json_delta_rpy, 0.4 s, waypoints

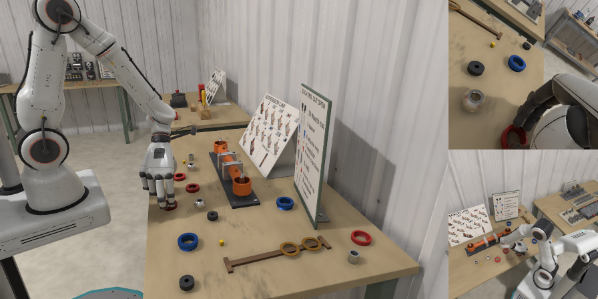R 376 -93 32, -1 0 -100, -49 -87 0, 28, tips 22 42 176, 33 88 177, 9 93 178, -14 57 89, -30 56 80. Base. Camera 115 -902 549, 48 79 -38, 85 -53 -3

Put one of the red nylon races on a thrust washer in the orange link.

{"arm": {"position": {"x": 0.1, "y": -0.5, "z": 11.6}, "rotation": {"roll": -0.1, "pitch": 0.1, "yaw": 0.0}, "grip": 0.10, "thumb": {"thumb_x": 1.0, "thumb_y": 15.0, "thumb_z": -4.0}, "index": {"index_x": -0.5, "index_y": -4.1, "index_z": -1.8}, "middle": {"middle_x": -0.6, "middle_y": -10.3, "middle_z": -3.9}, "ring": {"ring_x": -0.9, "ring_y": 1.2, "ring_z": -6.6}, "little": {"little_x": 0.0, "little_y": 1.6, "little_z": -4.4}}, "base": {"forward": -0.1, "left": 0.2, "turn_left": 0.0}}
